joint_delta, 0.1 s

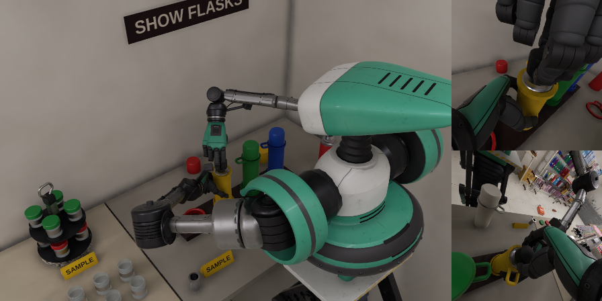R joints 82 4 -81 42 115 -97 -101, 496 17 215, -1 1 -100, -77 64 1, 37, tips 15 19 125, 24 70 126, 7 72 126, -10 40 66, -21 39 60. L joints 73 41 -105 85 135 -13 -5, 499 16 96, -24 -68 -69, -94 33 0, 52, tips 15 -12 124, 24 -78 125, 6 -80 125, -10 -43 56, -22 -42 51. Torso joints 384. Base. Camera -445 666 1116, 65 -46 -60, -60 -80 -3

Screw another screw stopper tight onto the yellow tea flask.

R502496498496497501503485t500508499i499496499m500497499r500500499l500501499 L497502503499501497497485t502465491i498520496m499518495r500500500l501501501 B500500500
